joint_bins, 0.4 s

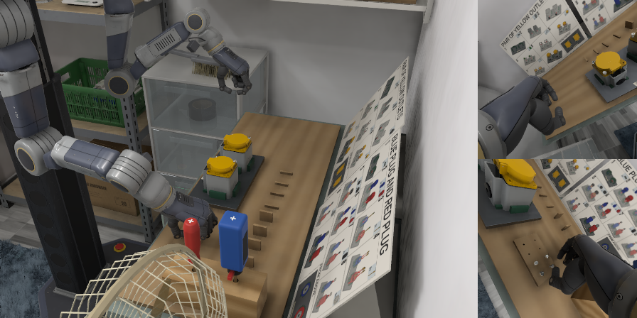R joints 10 6 5 91 27 -71 -49, 472 -219 40, 1 0 -100, 86 51 1, 9, tips 17 30 107, 18 64 108, 6 43 75, -10 41 66, -22 39 60. L joints 36 -1 -18 124 10 -87 -15, 400 260 163, 0 0 -100, -100 0 0, 6, tips 18 -32 107, 18 -62 108, 6 -44 74, -10 -40 66, -22 -39 59. Torso joints 665. Base. Camera 817 -887 743, -28 78 -55, 95 33 -1

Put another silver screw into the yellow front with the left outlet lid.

128 125 128 122 129 136 126 23 128 128 128 128 128 128 128 128 128 128 128 128 128 128 128 128 128 128 128 128 128 128 17 128 128 128 128 128 128 128 128 128 128 128 128 128 128 128 128 128 128 128
